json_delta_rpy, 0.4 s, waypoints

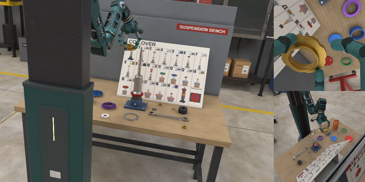R 516 -112 356, 16 5 -99, -48 88 -3, 73, tips 0 -50 152, 27 15 150, -47 27 153. Base. Camera -967 -430 692, 92 15 -37, 19 -98 9

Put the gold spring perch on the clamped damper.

{"arm": {"position": {"x": -57.2, "y": -69.8, "z": 52.1}, "rotation": {"roll": -2.4, "pitch": -1.5, "yaw": 1.4}, "grip": 0.39, "thumb": {"thumb_x": 0.0, "thumb_y": 13.8, "thumb_z": -2.3}, "index": {"index_x": 0.0, "index_y": -0.1, "index_z": 0.1}, "middle": {"middle_x": 17.9, "middle_y": -9.9, "middle_z": -2.8}}}
